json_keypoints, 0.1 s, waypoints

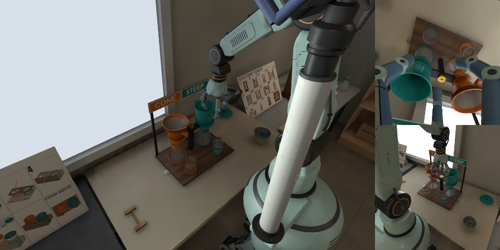R 362 -11 297, 1 1 -100, 16 99 1, 74, tips 0 -51 147, 37 21 147, -36 21 147. Base. Camera -140 573 841, 59 -50 -64, -65 -76 0
{"arm": {"points": [360.6, -11.8, 417.3, 354.2, -57.4, 297.0, 369.0, 35.3, 297.7], "thumb": [0.0, -50.9, 147.0], "index": [36.8, 20.9, 147.0], "middle": [-36.0, 20.6, 146.8]}, "base": [0.0, 0.0, 0.000]}

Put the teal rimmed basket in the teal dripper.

{"arm": {"points": [325.9, -99.0, 397.3, 313.4, -126.9, 277.3, 339.3, -71.3, 277.4], "thumb": [0.0, -32.7, 147.1], "index": [23.1, 13.2, 147.1], "middle": [-22.5, 13.4, 146.9]}, "base": [-0.3, -1.0, 0.001]}
